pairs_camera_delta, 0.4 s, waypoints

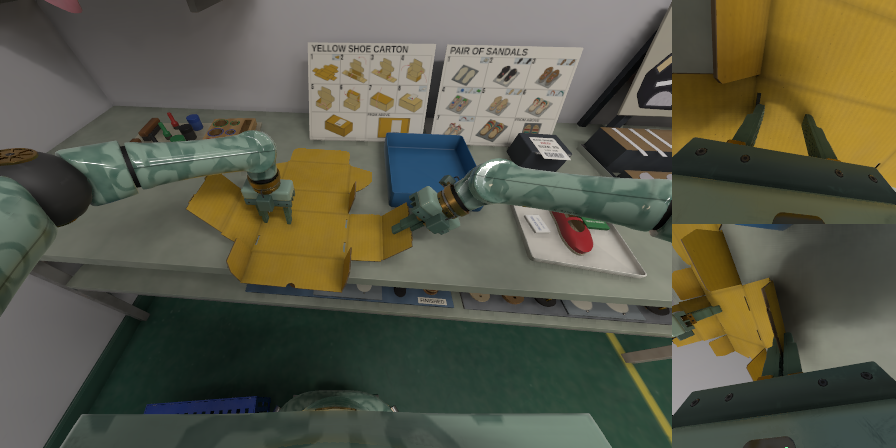R 151 14 556, -64 43 63, 76 45 46, 2. L -158 -16 621, 0 62 79, 100 6 -5, 53. Base. Head 0 52. Camera 494, 0 -62 -79

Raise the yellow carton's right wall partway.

R: position x=-16 y=-20 z=-21 rotation rx=-0.8 ry=+6.2 rz=-5.4 grip=-2 | L: position x=+1 y=+7 z=+7 rotation rx=-0.4 ry=+0.6 rz=-0.5 grip=-1 | base forward=+0 left=+0 turn_left=+0.0 | head pan=+0.2 tilt=-0.1
